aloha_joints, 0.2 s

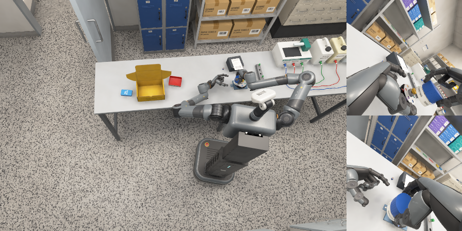R joints 109 47 -109 127 54 -60 107, 498 39 1068, -1 -1 -100, 99 17 -1, 49, tips 16 13 123, 26 78 125, 6 78 125, -14 43 56. L joints 2 63 -42 111 12 19 129, 498 124 1011, 2 -100 -3, -99 -3 16, 51, tips 17 -1 123, 28 -92 125, 6 -44 75, -13 -40 67. Torso joints 739. Base. Camera -555 451 2639, 38 3 -93, 17 -98 3
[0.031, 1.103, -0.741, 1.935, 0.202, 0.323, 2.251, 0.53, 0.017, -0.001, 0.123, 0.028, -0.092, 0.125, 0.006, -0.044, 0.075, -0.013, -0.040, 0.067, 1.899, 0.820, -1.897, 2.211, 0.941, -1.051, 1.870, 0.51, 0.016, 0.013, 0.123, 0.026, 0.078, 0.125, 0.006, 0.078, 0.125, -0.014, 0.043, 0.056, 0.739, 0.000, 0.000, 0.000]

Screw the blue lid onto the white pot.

[0.031, 1.100, -0.742, 1.934, 0.201, 0.322, 2.250, 0.53, 0.017, 0.000, 0.123, 0.028, -0.092, 0.125, 0.006, -0.044, 0.074, -0.013, -0.041, 0.067, 1.875, 0.902, -1.921, 2.212, 0.881, -0.819, 1.598, 0.35, 0.021, 0.057, 0.111, 0.024, 0.054, 0.119, 0.006, 0.057, 0.118, -0.014, 0.043, 0.056, 0.740, 0.000, 0.000, 0.000]
